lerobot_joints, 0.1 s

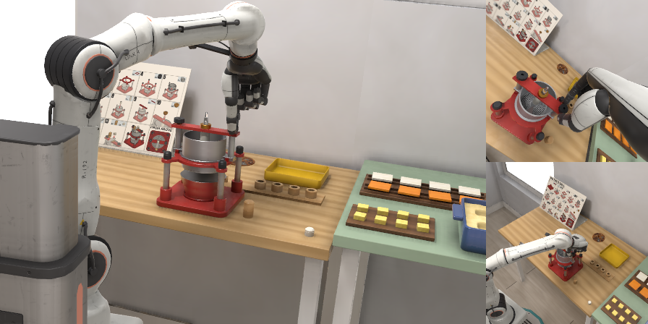R joints 33 -3 88 0 75 -58, 553 -211 220, 0 0 -100, 100 0 0, 15, tips 21 40 177, 23 90 178, 10 63 99, -14 59 88, -31 58 79. Torso joints 285. Base. Camera -944 -441 596, 95 13 -30, 16 -98 8
{"j1.pos": 32.8, "j2.pos": -2.7, "j3.pos": 88.2, "j4.pos": -0.1, "j5.pos": 75.5, "j6.pos": -57.9, "grip.pos": 11, "thumb_x.pos": 21.0, "thumb_y.pos": 40.0, "thumb_z.pos": 176.9, "index_x.pos": 22.5, "index_y.pos": 90.0, "index_z.pos": 177.9, "middle_x.pos": 9.6, "middle_y.pos": 63.1, "middle_z.pos": 99.2, "ring_x.pos": -13.9, "ring_y.pos": 59.2, "ring_z.pos": 87.6, "little_x.pos": -31.0, "little_y.pos": 57.9, "little_z.pos": 79.2, "t1.pos": 284.6, "forward.pos": 0.0, "left.pos": 0.0, "turn_left.pos": 0.0}

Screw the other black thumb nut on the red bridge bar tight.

{"j1.pos": 32.8, "j2.pos": -2.7, "j3.pos": 88.1, "j4.pos": -0.1, "j5.pos": 75.5, "j6.pos": -57.9, "grip.pos": 9, "thumb_x.pos": 6.7, "thumb_y.pos": 43.6, "thumb_z.pos": 176.9, "index_x.pos": 35.4, "index_y.pos": 86.8, "index_z.pos": 177.9, "middle_x.pos": 9.6, "middle_y.pos": 63.0, "middle_z.pos": 99.2, "ring_x.pos": -14.0, "ring_y.pos": 59.1, "ring_z.pos": 87.8, "little_x.pos": -30.5, "little_y.pos": 57.9, "little_z.pos": 79.0, "t1.pos": 284.6, "forward.pos": 0.0, "left.pos": 0.0, "turn_left.pos": 0.0}
